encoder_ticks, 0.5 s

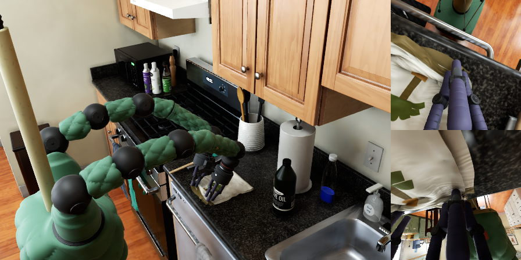R joints -5 76 7 47 -10 81 4, 574 -50 23, -49 9 -87, 14 -97 -18, 27. L joints -3 74 5 54 -11 78 -114, 565 77 20, -49 -9 -87, -71 62 34, 15. Torso joints 371. Camera -7 -1103 1027, 39 78 -49, 88 -48 -5
1991,2911,2126,2582,1936,2973,2090,27,2015,2887,2107,2657,1920,2940,754,15,371

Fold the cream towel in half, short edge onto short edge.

1996,2890,2135,2603,1934,2962,2088,29,2023,2871,2112,2673,1915,2933,750,30,370
